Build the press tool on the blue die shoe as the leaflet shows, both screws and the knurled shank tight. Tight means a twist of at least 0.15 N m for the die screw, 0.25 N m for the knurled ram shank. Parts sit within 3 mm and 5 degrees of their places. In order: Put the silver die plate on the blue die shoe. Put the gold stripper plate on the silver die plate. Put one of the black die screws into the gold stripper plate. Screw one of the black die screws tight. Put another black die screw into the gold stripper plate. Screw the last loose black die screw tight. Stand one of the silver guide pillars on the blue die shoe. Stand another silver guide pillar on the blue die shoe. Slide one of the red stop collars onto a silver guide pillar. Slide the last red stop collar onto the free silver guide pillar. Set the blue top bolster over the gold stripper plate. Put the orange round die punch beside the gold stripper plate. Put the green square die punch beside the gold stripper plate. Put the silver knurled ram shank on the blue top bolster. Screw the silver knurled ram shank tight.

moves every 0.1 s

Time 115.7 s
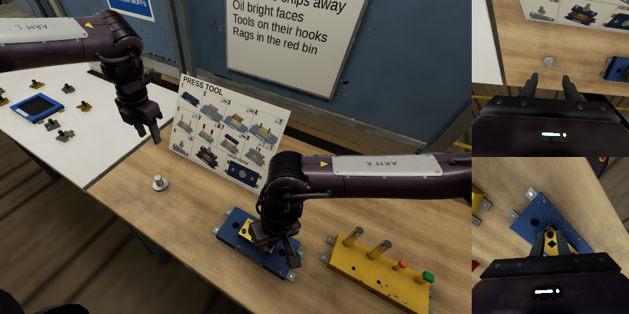C549 R525652303500600500406500467025e592557289 L440614368500600500586500449049e410523301

hold
hold
R501500499
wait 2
R504487499e502484500
R509475499500500500510e507473497 Le504501503
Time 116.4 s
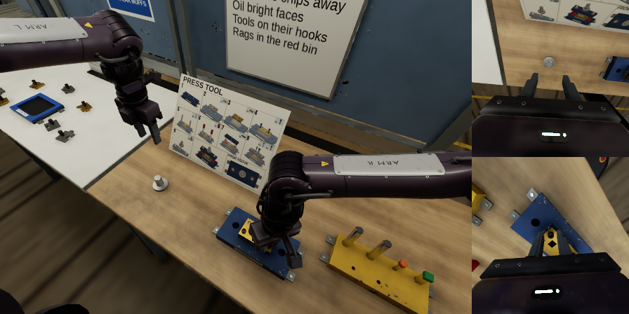C549 R525650303500600500406500466025e592554289 L440614367500600500586500449049e410523301

R523473500e520476489
R538477501e531476480
R547481502e535473474
R549483502e534481471
R549485502500500500500e534490468
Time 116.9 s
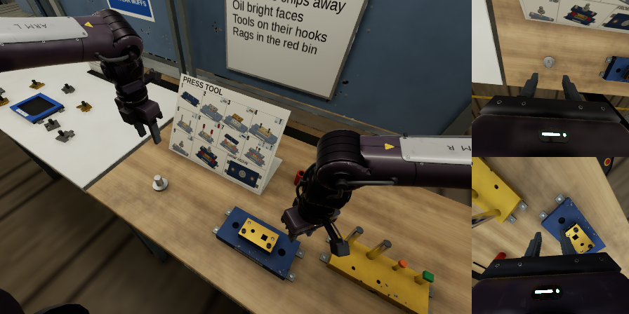C548 R545637304500600500406500466035e608541277 L440614368500600500586500449049e410523301

R548486502e529493468
R548485503e526492467
R549486503
R549493502
R545504502
